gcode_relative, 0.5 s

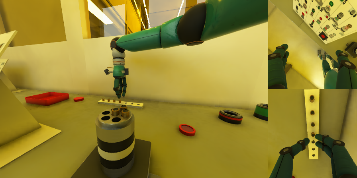R 631 -155 59, 0 -1 -100, 78 -62 0, 15, tips 0 -16 146, 12 16 147, -12 15 147. L 361 329 308, 24 0 -97, 0 -100 0, 126, tips 0 75 145, 12 -74 147, -12 -74 147. Base. Camera 190 -38 190, 89 -39 -22, -40 -91 0

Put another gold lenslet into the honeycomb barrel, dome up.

T1 G91 G1 X2.6 Y-1.4 Z-25.7 A0.0 B0.0 C0.4 S14.4
